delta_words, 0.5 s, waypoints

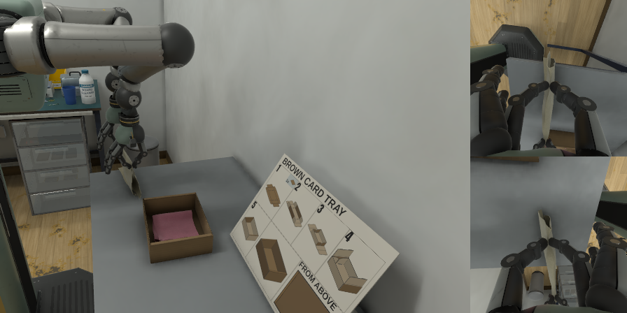R -310 549 976, -3 100 -1, -90 -3 -44, 0, tips 0 -10 145, 23 78 145, 0 6 147, -23 78 145. L -397 551 1145, -1 100 -1, 90 1 44, 0, tips 0 11 145, 23 -77 145, 0 -6 147, -23 -78 145. Base. Camera 670, 3 45 89, 100 -8 0

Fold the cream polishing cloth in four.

R left 11 up 13 near 6 cw 1t500508497i500500500m500488494r500500500 L left 5 up 7 near 4 tipaway 1 cw 1t500492497i500500500m500512495r500500500 B500500500
